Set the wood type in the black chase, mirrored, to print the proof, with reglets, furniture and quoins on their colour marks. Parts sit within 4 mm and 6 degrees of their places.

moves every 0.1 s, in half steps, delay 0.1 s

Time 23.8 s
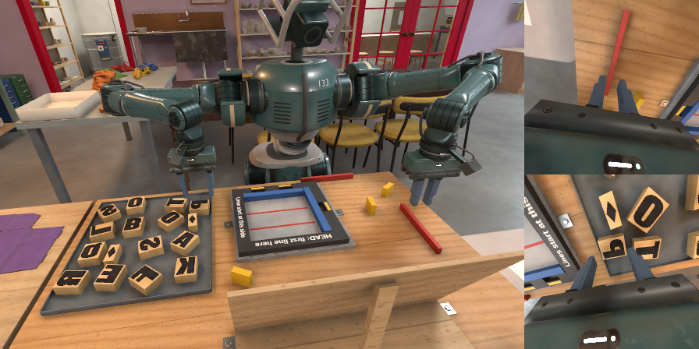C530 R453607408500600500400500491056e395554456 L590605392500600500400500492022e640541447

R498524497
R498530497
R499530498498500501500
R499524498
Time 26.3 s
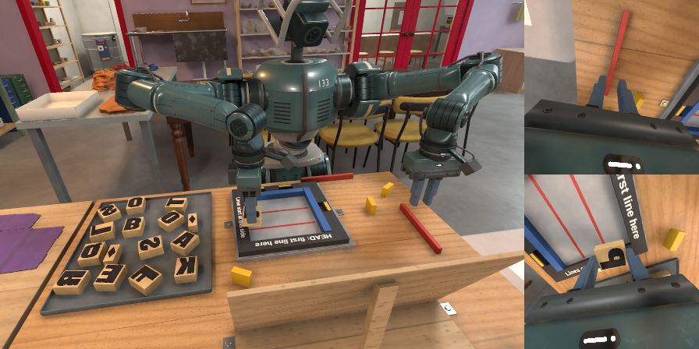C530 R489602381500600499499499400049e426540418 L590605392500600500400500492022e640541447

R506510494
hold
hold
hold
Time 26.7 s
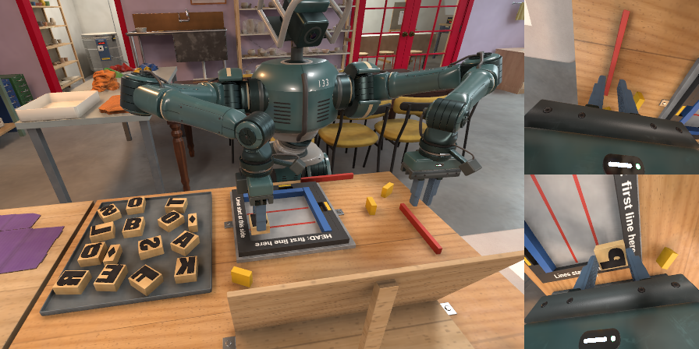C530 R493605379500600500515500401049e429542416 L590605392500600500400500492022e640541447

R498506501
R498512501
R500520500
R500526500
R499526498
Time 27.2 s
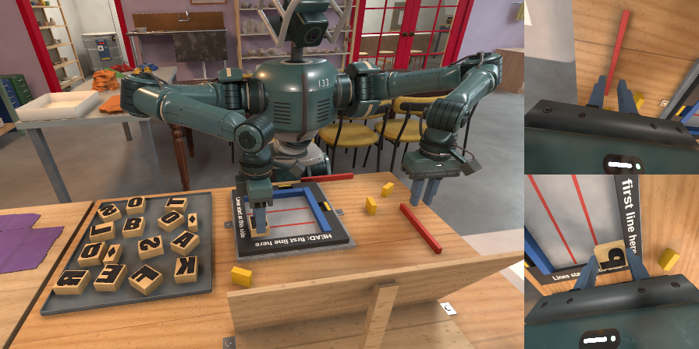C530 R493607379500600499515499401049e428543416 L590605392500600500400500492022e640541447

R498520497
R498512497
R499508498498500501510
R500504500498500501503
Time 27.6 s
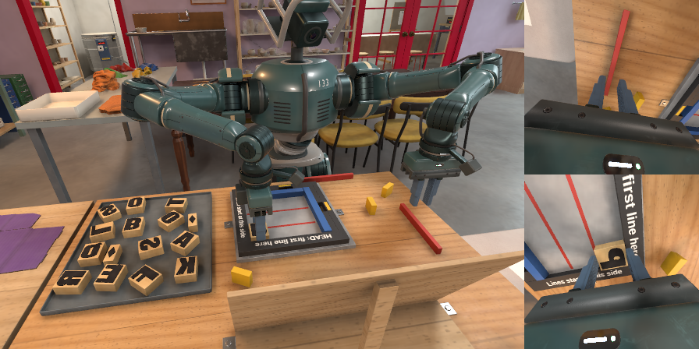C530 R493612378500600499515499401049e429545415 L590605392500600500400500492022e640541447

hold
hold
hold
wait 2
R498484501
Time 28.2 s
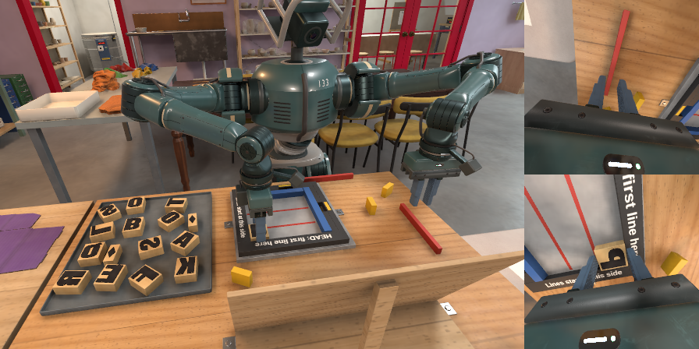C530 R493613378500600499515499401052e429545415 L590605392500600500400500492022e640541447

R494468502500504500500
R469456508500514500500
R441454516500524500510
R422466521500532500500e439490553
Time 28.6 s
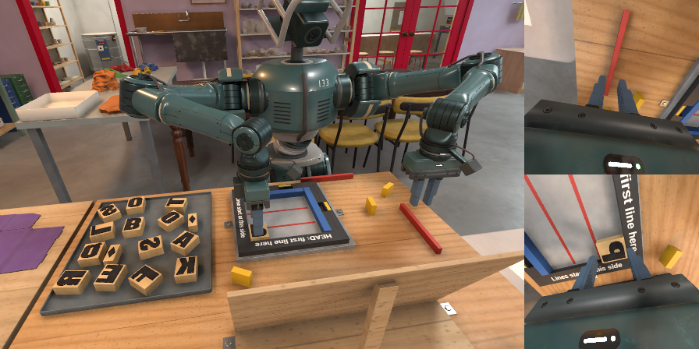C530 R492608378500600499512499401052e426543417 L590605392500600500400500492022e640541447

R416484525500536500500
R414496526502536499500
R411500526502536499500
R410500524501536502500
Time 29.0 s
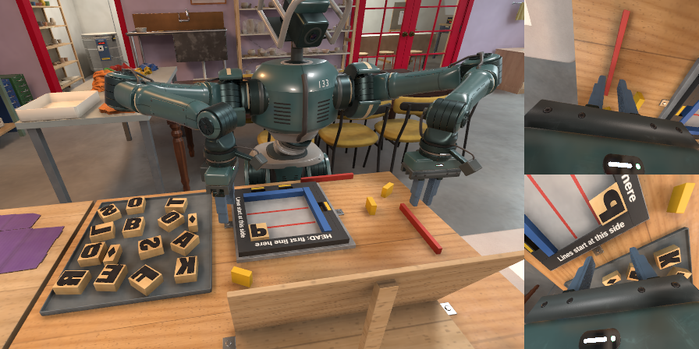C530 R472602384500600499485499401062e412543429 L590605392499600500400500492022e640541447

R411500526501536502500
R413500524500536500500
R415502523500536500500
R419508523501534502500
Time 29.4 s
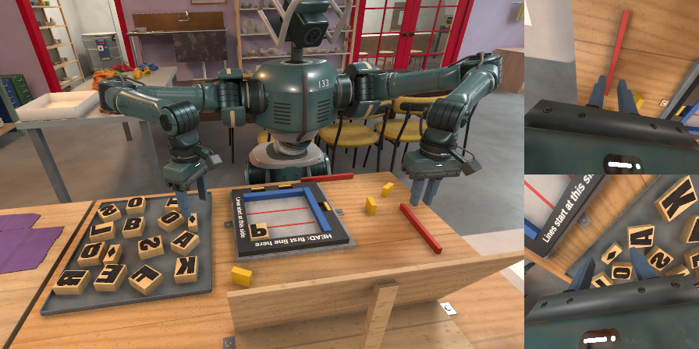C530 R453602390500600499458499409062e400550444 L590605392500600500400500492022e640541447

R427516520501530502500
R451522513500522500500
R474522508
R492514503499504503500
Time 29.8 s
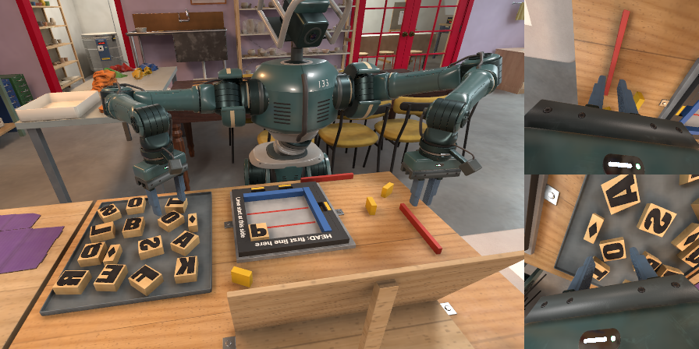C530 R438605394501600499439500421062e395557456 L590605392500600500400500492022e640541447

hold
R500500500
hold
hold
hold
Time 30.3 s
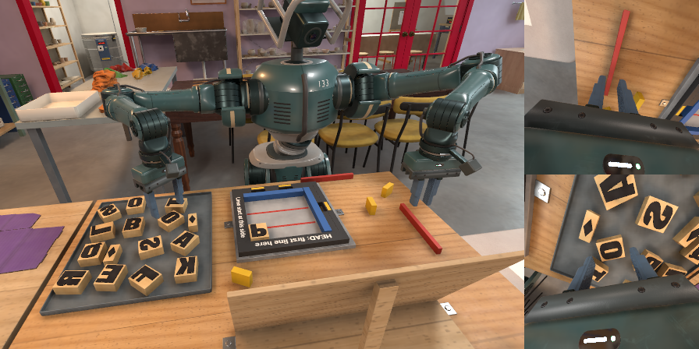C530 R436607394499600499438499422062e394558457 L590605392500600500400500492022e640541447

R502512499
R502524499
R501530502502498499500
R501530502
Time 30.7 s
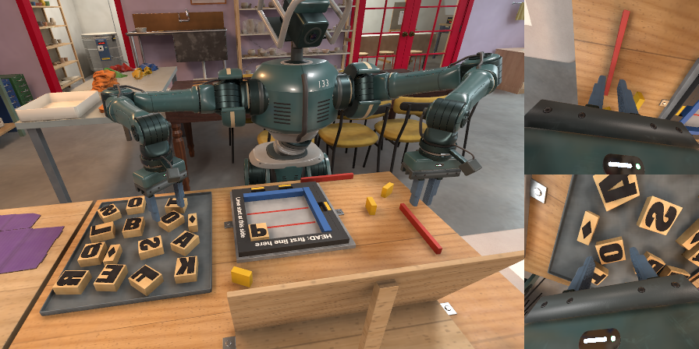C530 R437610394499600499438499422062e394558456 L590605392500600500400500492022e640541447

R500524500
R500514500
hold
hold
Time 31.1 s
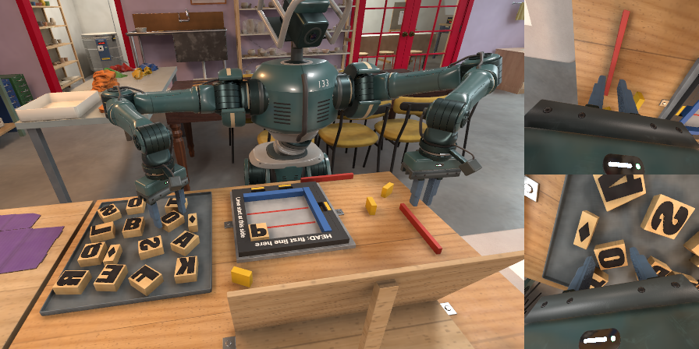C530 R437615394500600500438500421062e394559456 L590605392500600500400500492022e640541447

R500500500500500500482
hold
hold
hold
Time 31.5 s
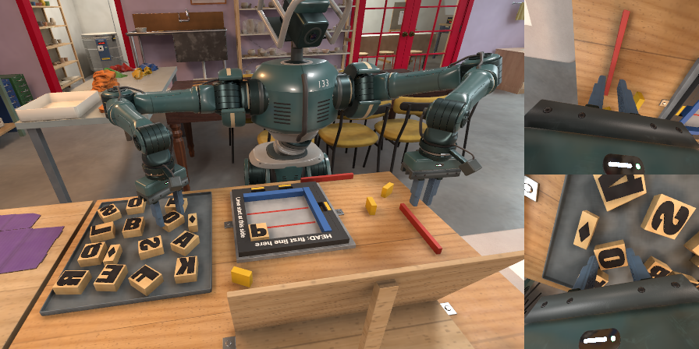C530 R437615394500600500438500421050e394559456 L590605392500600500400500492022e640541447

R500498500
R500486500500500500492
R503470498
R517450496500496500500e507480486
R534436494500488500504e513468472
